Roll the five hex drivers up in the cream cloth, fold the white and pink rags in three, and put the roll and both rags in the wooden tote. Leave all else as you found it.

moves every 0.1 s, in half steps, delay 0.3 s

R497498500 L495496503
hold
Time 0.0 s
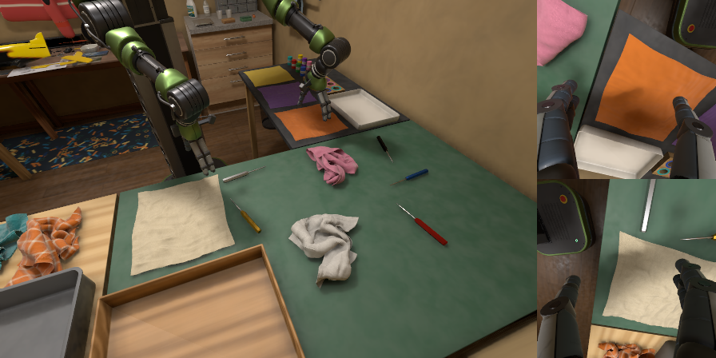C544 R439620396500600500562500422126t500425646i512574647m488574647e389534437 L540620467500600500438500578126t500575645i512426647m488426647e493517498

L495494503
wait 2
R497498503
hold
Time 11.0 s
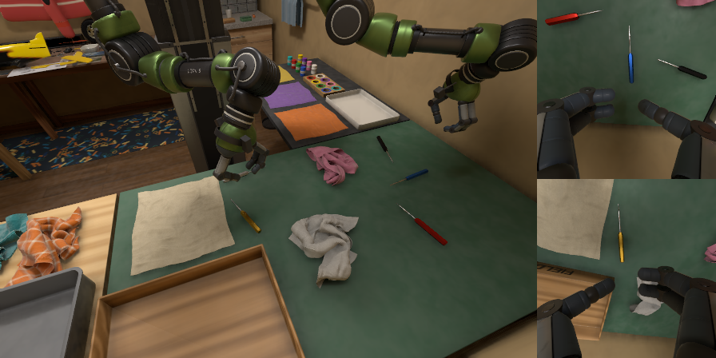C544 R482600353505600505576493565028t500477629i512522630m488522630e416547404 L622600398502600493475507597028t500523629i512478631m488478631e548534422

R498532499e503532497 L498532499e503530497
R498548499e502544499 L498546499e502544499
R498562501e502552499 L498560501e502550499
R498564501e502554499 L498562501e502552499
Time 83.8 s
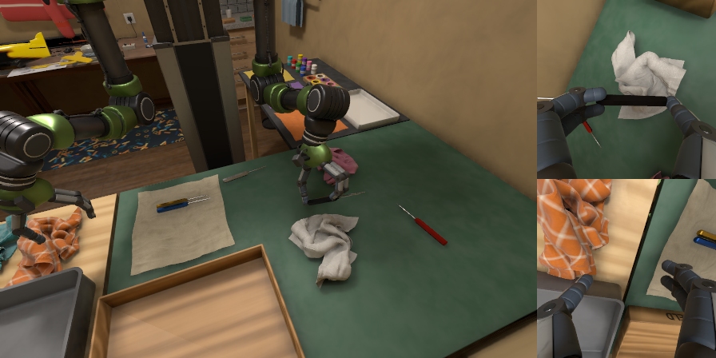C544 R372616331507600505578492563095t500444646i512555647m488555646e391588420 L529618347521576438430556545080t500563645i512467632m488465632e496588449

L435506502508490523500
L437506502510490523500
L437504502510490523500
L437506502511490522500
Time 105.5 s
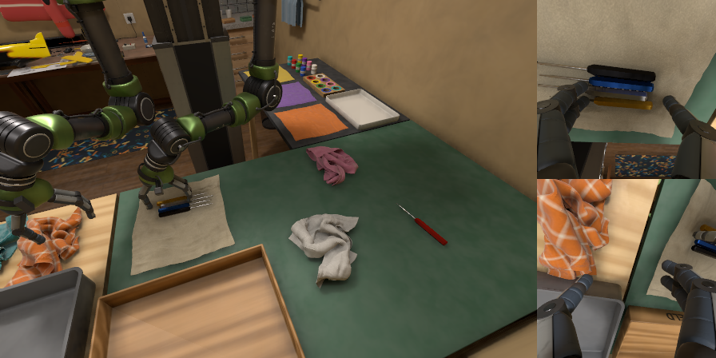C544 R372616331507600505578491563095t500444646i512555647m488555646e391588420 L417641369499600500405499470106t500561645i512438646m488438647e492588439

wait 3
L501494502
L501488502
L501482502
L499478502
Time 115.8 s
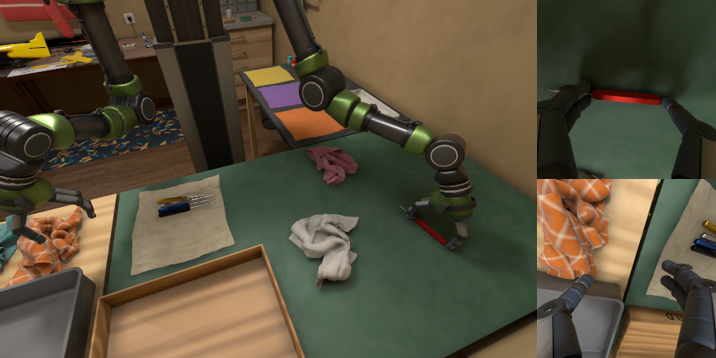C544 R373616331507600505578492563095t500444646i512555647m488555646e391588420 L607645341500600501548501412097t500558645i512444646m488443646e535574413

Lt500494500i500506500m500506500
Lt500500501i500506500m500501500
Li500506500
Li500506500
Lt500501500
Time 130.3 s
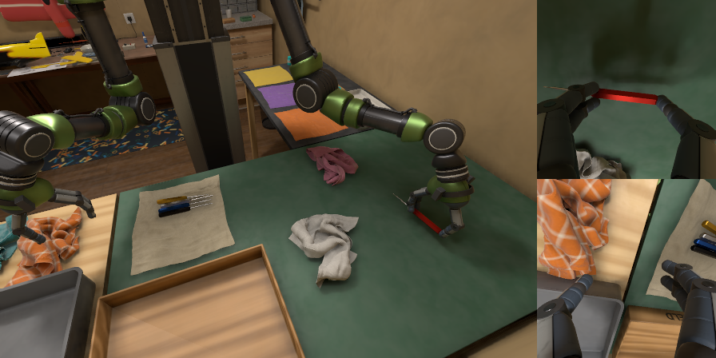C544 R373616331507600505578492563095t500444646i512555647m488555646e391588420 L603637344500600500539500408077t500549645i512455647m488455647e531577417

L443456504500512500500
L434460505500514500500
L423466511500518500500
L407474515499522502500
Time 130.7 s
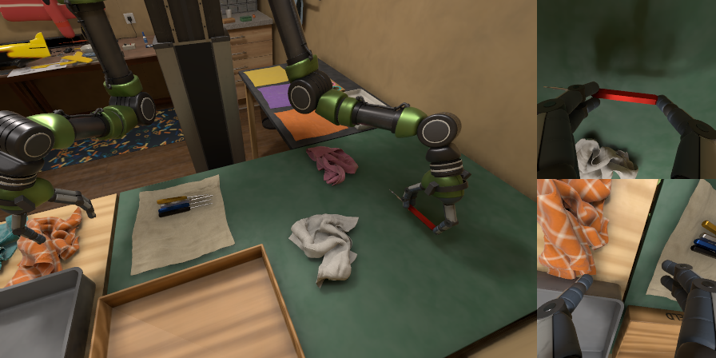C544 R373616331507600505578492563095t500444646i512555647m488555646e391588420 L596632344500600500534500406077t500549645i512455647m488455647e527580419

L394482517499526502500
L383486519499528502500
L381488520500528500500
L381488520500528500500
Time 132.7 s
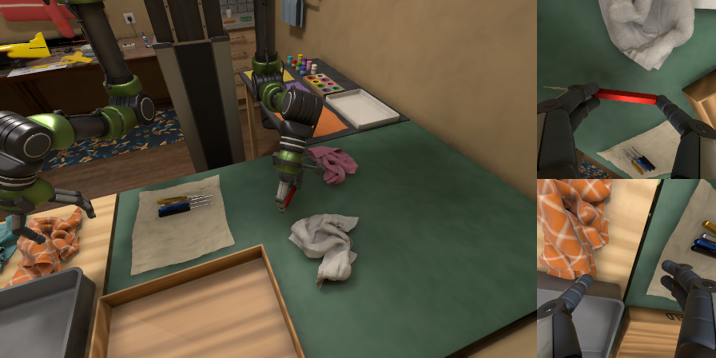C544 R372616331507600505578492563095t500444646i512555647m488555646e391588420 L507623357500600500457500410077t500549645i512455647m488455647e495588454

L379508518499536502500
L380508516500534500500
L380508516500534500500
L379510518499534502500
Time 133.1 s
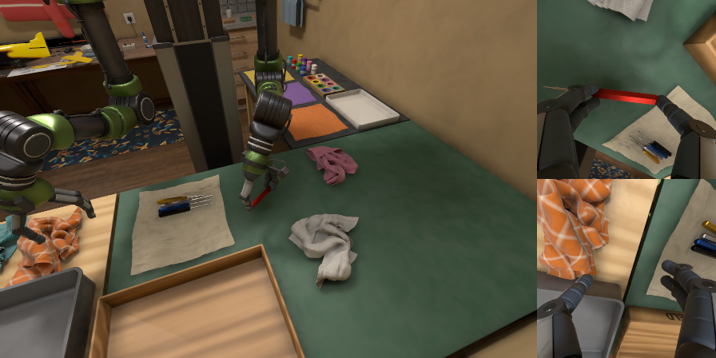C544 R372616331507600505578492563095t500444646i512555647m488555646e391588420 L487625359500600500440500420077t500549645i512455647m488455647e498587458

L375512519499534502500
L372518522501534504500
L368520521499534504500
L365522524499534504500
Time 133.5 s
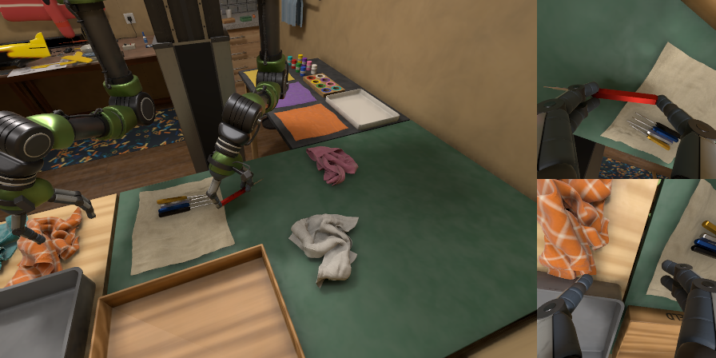C544 R372616331507600505578492563095t500444646i512555647m488555646e391588420 L467626361501600500426501433077t500549645i512455647m488455647e500588455

L363522524499534502500
L363524524499532502500
L368524523499532504500
L387522520499528504500
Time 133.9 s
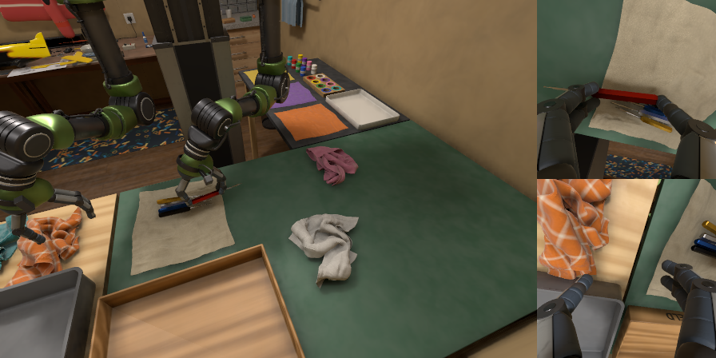C544 R372616331507600505578492563095t500444646i512555647m488555646e391588420 L446630365500600500414500449077t500549645i512455647m488455647e500588450

L411522516499522504500
L446520510
L474520505499506502500
L493520502
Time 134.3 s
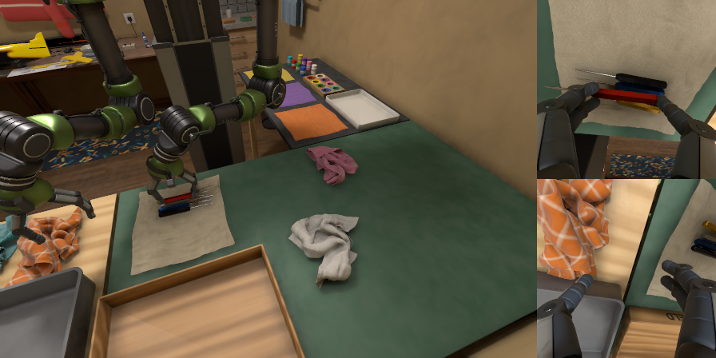C544 R372616331507600505578492563095t500444646i512555647m488555646e391588420 L424634368499600499406499465077t500549645i512455647m488456647e495588442

L499520502
L502518501
L502514501
hold
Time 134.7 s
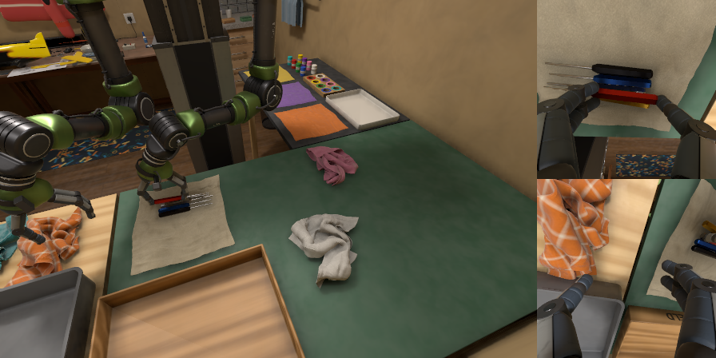C544 R372616331507600505578491563095t500444646i512555647m488555646e391588420 L417637369499600499404498471077t500549645i512455647m488456647e492588439

hold
hold
Lt500493500i500506500m500505500
Lt500499500i500499500m500499500
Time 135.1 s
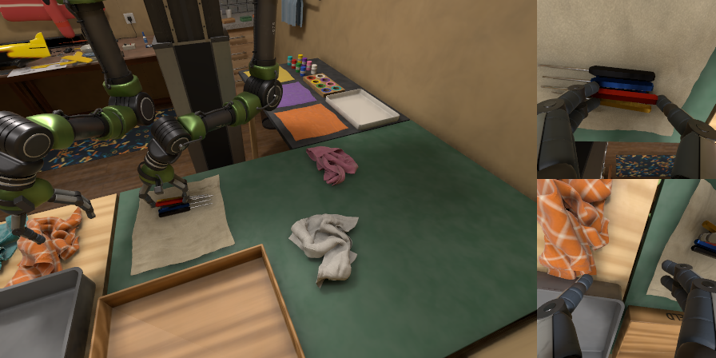C544 R372616331507600505578491563095t500444646i512555647m488555646e391588420 L417640369498600499404498471077t500549645i512455647m488456647e492588440

L499500502t500506500i500492500m500491500
Lt500508500i500490500m500489500
Li500490500m500488500
Li500492499m500491499
Lm500493499
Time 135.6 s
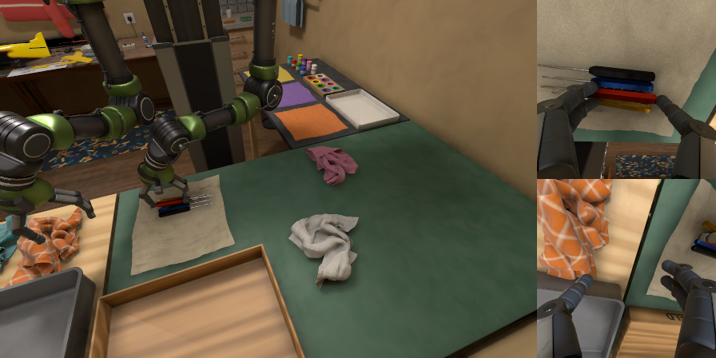C544 R372616331507600505578491563095t500444646i512555647m488555646e391588420 L417640369498600499404498471083t500552645i512451647m488452647e492588439

Li500496499
Li500498500m500497500
L501500502i500500501
Lm500500501
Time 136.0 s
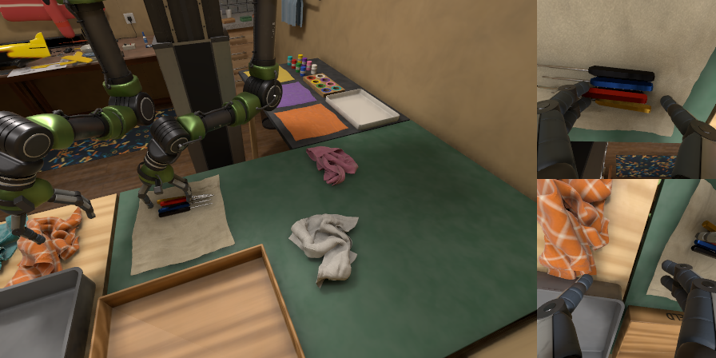C544 R372616331507600505578491563095t500444646i512555647m488555646e391588420 L417640369499600499404498471098t500557645i512442646m488442646e492588439

Li500502501
L501498502i500503500m500502500
L501494502i500503500
L501488502i500503500m500502500
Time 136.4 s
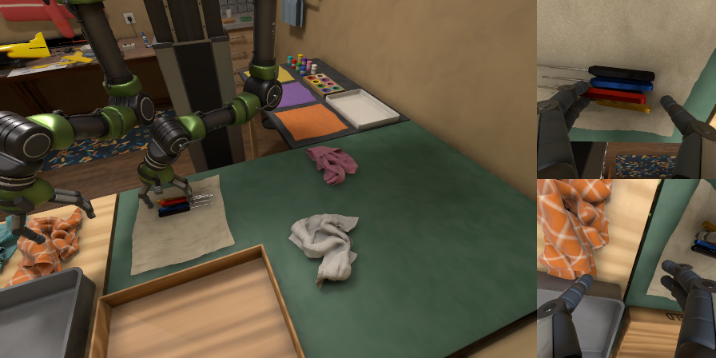C544 R372616331507600505578491563095t500444646i512555647m488555646e391588420 L417640369498600499404498471099t500557645i512441646m488441647e492588439

L501480502
L501476502m500501500
L499474502
L499474502
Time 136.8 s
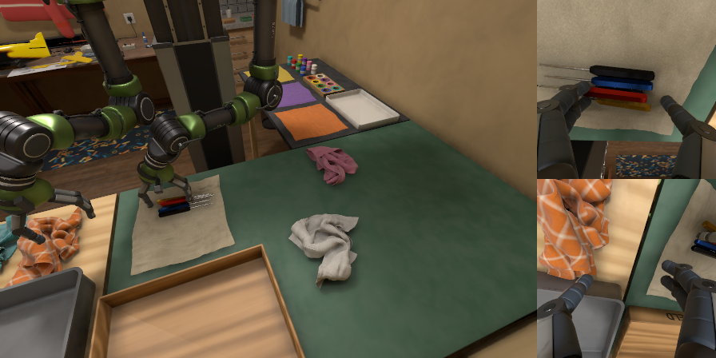C544 R372616331507600505578491563095t500444646i512555647m488555646e391588420 L417639369498600499404498471097t500557645i512443646m488443647e492588440

L499478502
L500484500
hold
hold
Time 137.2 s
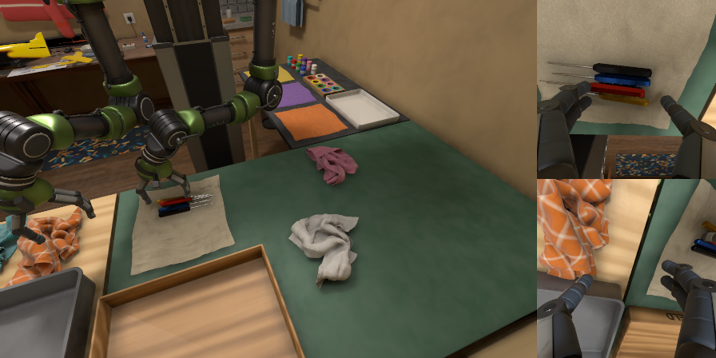C544 R372616331507600505578491563095t500444646i512555647m488555646e391588420 L417635369498600499404498471096t500557645i512444646m488444647e492588439

L501498502
hold
hold
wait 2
L503500503
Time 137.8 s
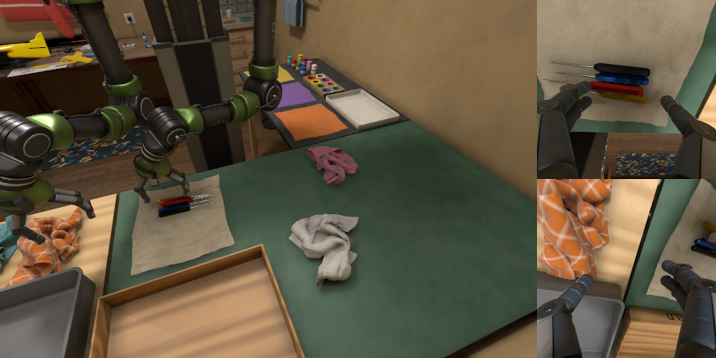C544 R372616331507600505578491563095t500444646i512555647m488555646e391588420 L417633369498600499404498471096t500557645i512444646m488444647e492588439

hold
L503500503
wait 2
Rt500507500i500492500m500491500 L515496490495506495500t500490500i500509500m500509500
Rt500511500i500488500m500487500 L531494475488512491500t500487500i500512500m500512500
Rt500511500i500488500m500487500 L555488455478522482500t500487500i500512500m500512500
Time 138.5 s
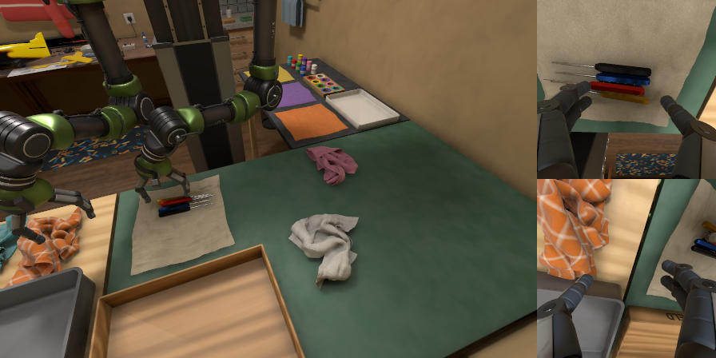C544 R372616331507600505578491563095t500444646i512555647m488555646e391588420 L418634369498600499404498471096t500557645i512444646m488444647e492588439

Rt500511499i500488500m500487500 L574484441471530476500t500487500i500512500m500512500
Rt500511499i500488500m500488500 L584478431468536473500t500487500i500512500m500512500
Rt500512500i500488500m500488500 L589476430468538471500t500488500i500512500m500512500
Rt500512500i500488500m500488500 L588472434469538469500t500488500i500512500m500512500
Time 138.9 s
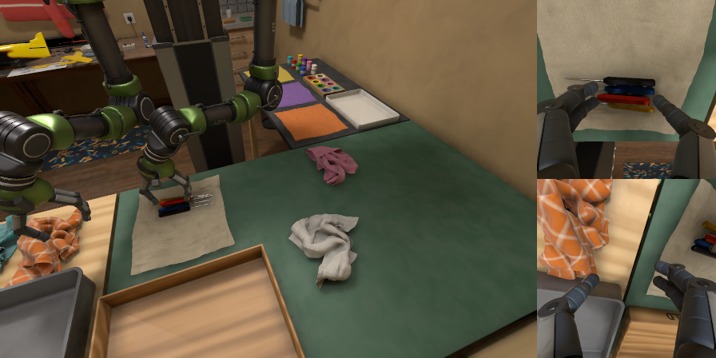C544 R372616331507600505578491563072t500454646i512544647m488543646e391588420 L423633364504600492402502478072t500544645i512455646m488455647e492588439

Rt500512500i500489500m500490500 L585470438469538469500t500495500i500512500m500512500
Rt500504499i500497499m500497499 L582468441471540470500t500495500i500505500m500505500
Rt500512497i500490498m500490498 L579468444473540468500t500496500i500505500m500505500
Rt500501500i500498500m500499500 L576468448475540469500t500493499i500504499m500504499
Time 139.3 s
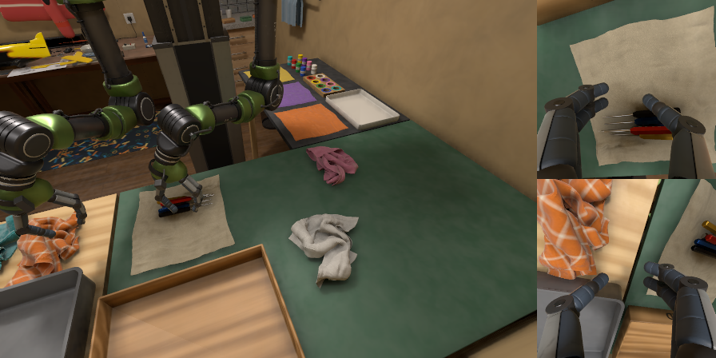C544 R372616331507600505578491563045t500468645i512530647m488529646e391588420 L438629352516595472401516498043t500530645i512469647m488469647e493588439

Rt500510498i500491499m500492499 L572468453477540469500t500498500i500502500m500503500
Rt500498502i500501501m500502501 L570468456479542470500t500494499i500505499m500505499
Rt500506499i500495499m500496499 L566468462482542468500t500501501i500500501m500500501
Rt500496502i500503501m500503501 L561468464482542468500m500499500
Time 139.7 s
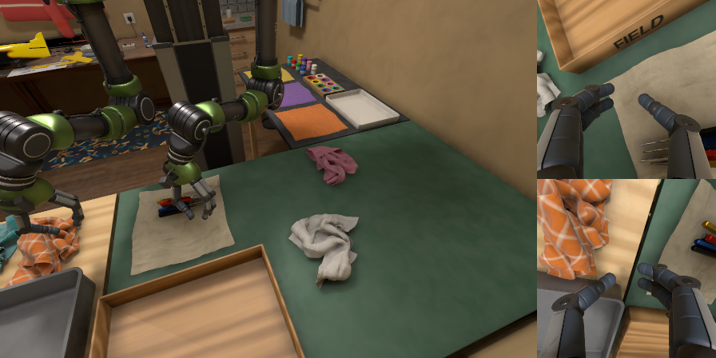C544 R372616331507600505578491563030t500476644i512523646m488523646e391588420 L451623342523586454407534516031t500524645i512476646m488476646e494588440

Rt500497501 L558468470483542471500t500503501
L553470473485544471500i500499500m500499500
L547470477487544472500
L544472481487544470500
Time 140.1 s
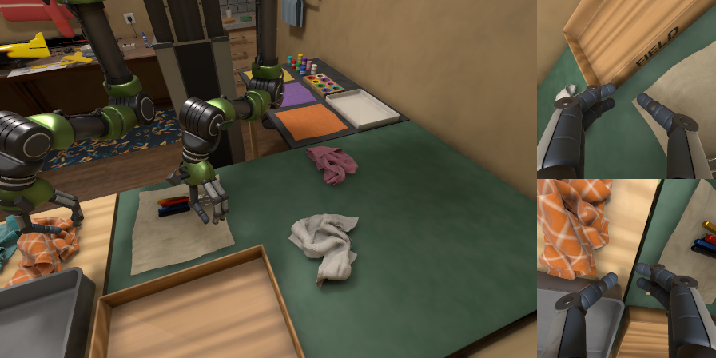C544 R372616331507600505578491563026t500478645i512521646m488522646e391588420 L461618335524576439421551533030t500524646i512477647m488477646e495588440

L539474486487544470500
L534476488489544472500
L531478492491546473500
L526482496493546473500
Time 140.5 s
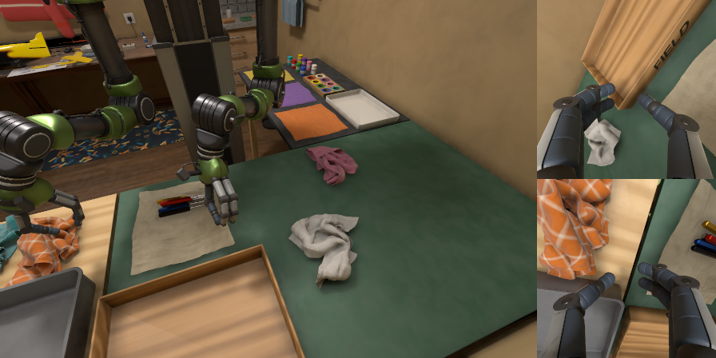C544 R372616331507600505578491563031t500475646i512524647m488524646e391588420 L469613331519567428440566546032t500525646i512476647m488476646e496588441

R501498502 L523482498493546473500
R510500503500496500500 L518486503493548473500
R522502502500492500500 L515488504493548473500
R537506501499486502500 L510490509495550474500
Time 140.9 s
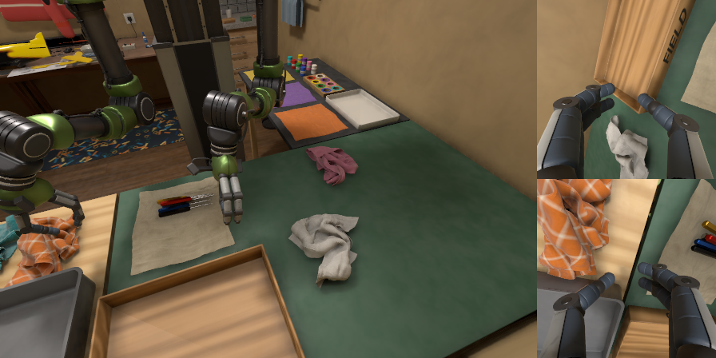C544 R372616331507600505578491563031t500475646i512524647m488524646e391588420 L474610329509561421465576555032t500525646i512476647m488476646e497588443

R549508503498482501500 L507492512495550474500
R557508505498478501500 L502494515496550474500
R558508507498476501500 L499496518496550474500
R560508508498476501500 L497498520496550474500
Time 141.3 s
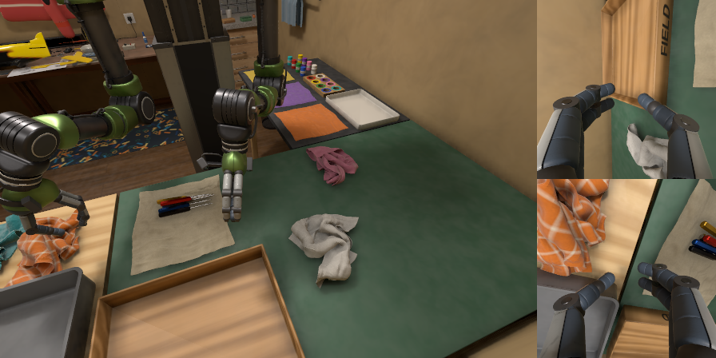C544 R376617331506600506574492566031t500475646i512524647m488524646e391588421 L476608330495558418492581558032t500525646i512476647m488476646e497588445

R560508510498476499500 L494502523496552476500
R559508512498478499500 L491504527496554474500
R557508511498478499500 L488506530496554474500
R557508513498476501500 L487508532496554474500
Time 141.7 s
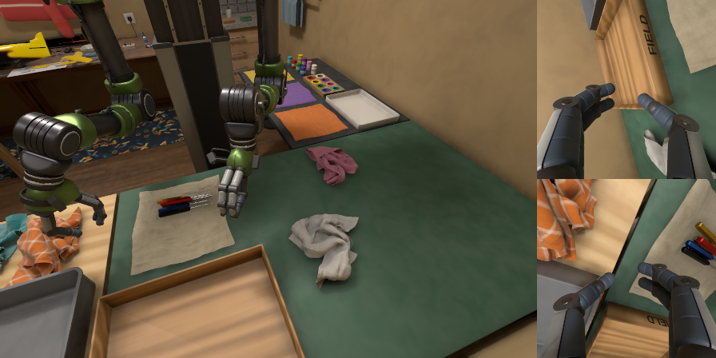C544 R386618332504600505565494576031t500475646i512524647m488524646e390588424 L475607332480558421521582554032t500525646i512476647m488476646e498588447

R556508517498476499500 L487510534496556474500
R557508519498476499500 L488512536496556474500
R557508519498476499500 L488514538497558472500
R555508521500476500500 L489516541497558472500
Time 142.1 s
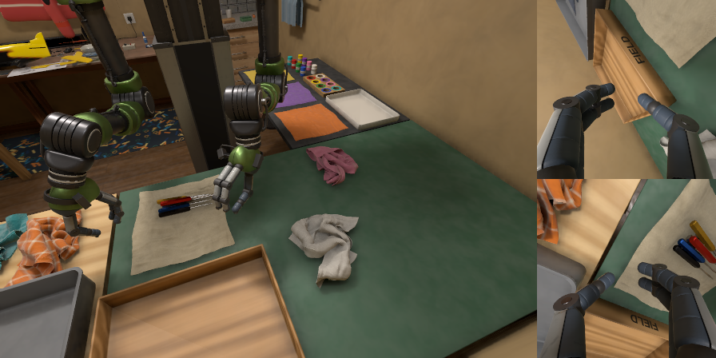C544 R395620333503600505554495584031t500475646i512524647m488524646e389588427 L473609337465560428547578542032t500525646i512476647m488476646e498588450

R552508522499476502500 L489516543497558472500
R552508524498478499500 L490520545498558470500
R551508526498478499500 L492520545498558470500
R551508528498478499500 L494522546498560468500
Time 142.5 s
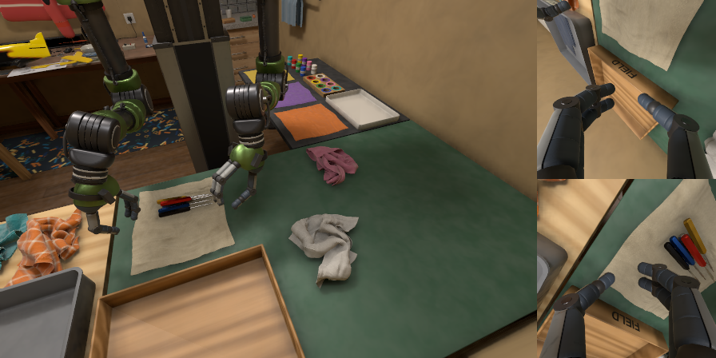C544 R404621336502600504543495590031t500475646i512524647m488524646e387587429 L471611343453565441569569521032t500525646i512476647m488476646e499588453

R551508528498476499500 L498522547498560468500
R548508529498476499500 L500524548498560468500
R548508529498476499500 L504524547499560467500
R546508531498476499500 L508524548499560467500
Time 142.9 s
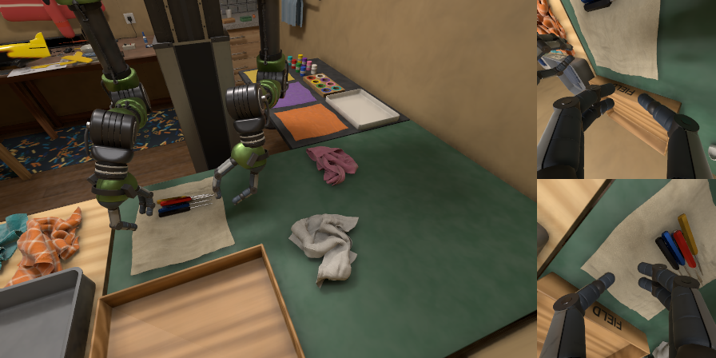C544 R413623340501600504531496595031t500475646i512524647m488524646e385587432 L470615351448574457583556495032t500525646i512476647m488476646e500588457

R545506533498476499500 L512524547499562465500
R545506535498476499500 L515524545499562465500
R542506536498476499500 L518524542500562463500
R542508538498476499500 L522522541498560462500
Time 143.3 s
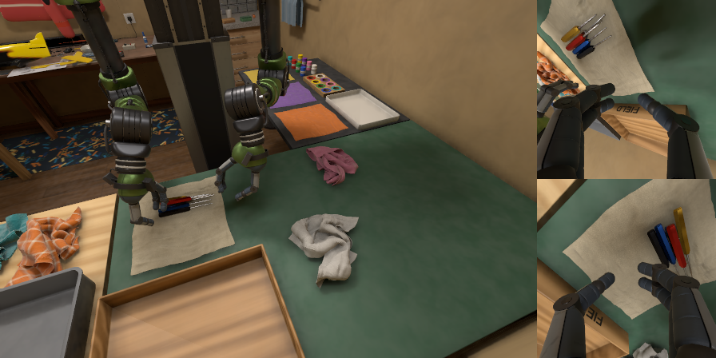C544 R421624345500600502517498598031t500475646i512524647m488524646e382587434 L470619359450583474585540465032t500525646i512476647m488476646e501587460

R540508537498476499500 L525520538498560460500
R539506539498478499500 L530518535498560460500
R537506539498478499500 L533516532499560458500
R537506541498476499500 L536514528499560456500
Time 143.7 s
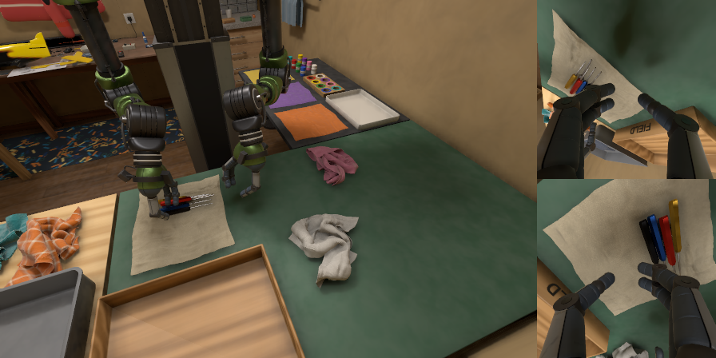C544 R428626350500600501504499600031t500475646i512524647m488524646e378586435 L474623366463592489574523437032t500525646i512476647m488476646e502586464

R535506540501476498500 L537512524499560456500
R528506534501480498500 L532508519500550463500
R522504527501484498500 L526506513499540471500
R512502518 L516504508501524482500
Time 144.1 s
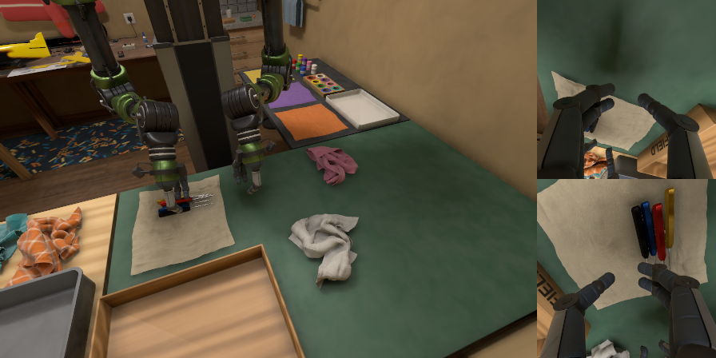C544 R434627357499600500490500600031t500475646i512524647m488524646e374585435 L480626371484599498551507415032t500525646i512476647m488476646e504585468

hold
L503500503
hold
hold
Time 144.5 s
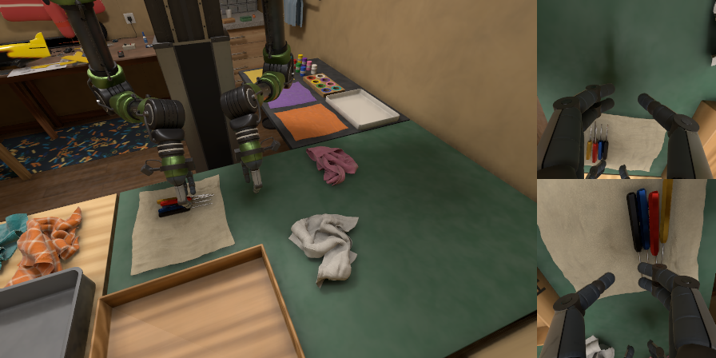C544 R438627361500600500482500598031t500475646i512524647m488524646e371585435 L484627373499600500532500405032t500525646i512476647m488476646e506585470

hold
hold
R500500500
L498500499
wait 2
R498500501
L499498502
hold
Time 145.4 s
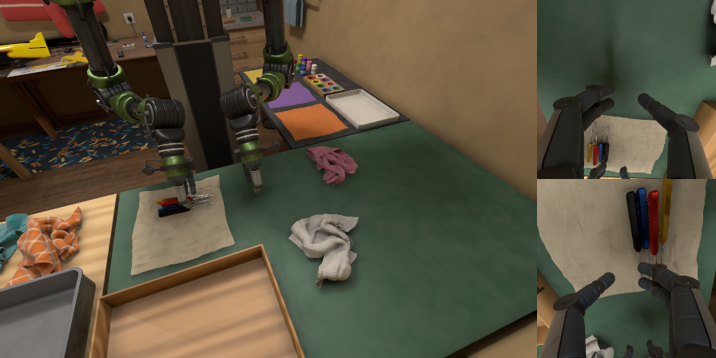C544 R438627361500600500482500598031t500475646i512524647m488524646e371585435 L484628373500600500532500405032t500525646i512476647m488476646e506585470

B496499502
B484495507
B469489513
R495496509498500499500 B457485518
B452483520
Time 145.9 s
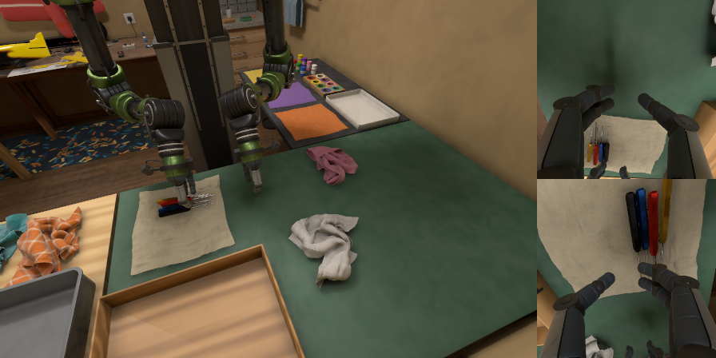C544 R437628361500600501481500598031t500475646i512524647m488524646e371584436 L484628374500600501532501405032t500525646i512476647m488476646e506585471

B455484519
B465488514
B481494508
B494494502
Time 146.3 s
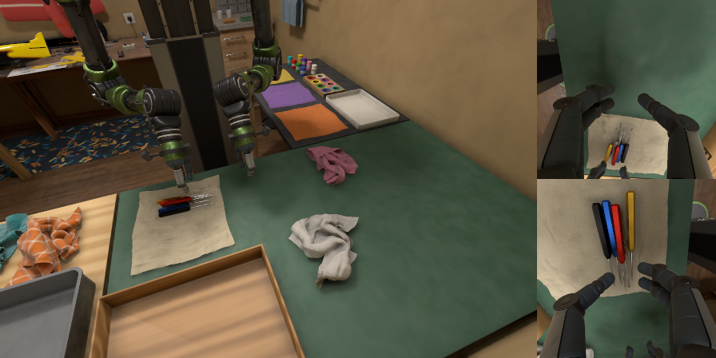C544 R431627379500600500476500597031t500475646i512524647m488524646e362584447 L477627393500600500537500407032t500525646i512476647m488476646e496584489

B499483500
B495468500
B490455500
B487448500
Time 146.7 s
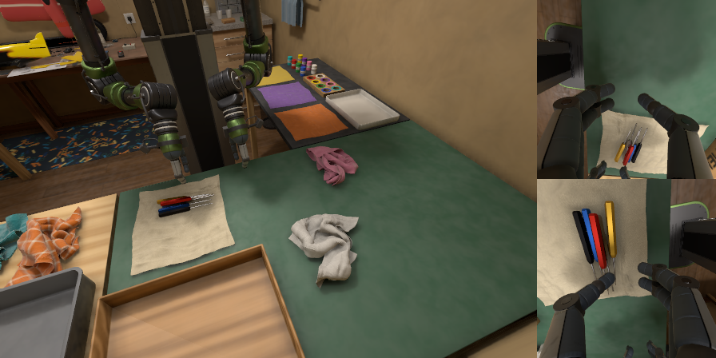C544 R427627384500600500474500597031t500475646i512524647m488524646e356585453 L473627400500600500539500408032t500525646i512476647m488476646e487585498

B487447500
B488454500
B492468500
B496485500
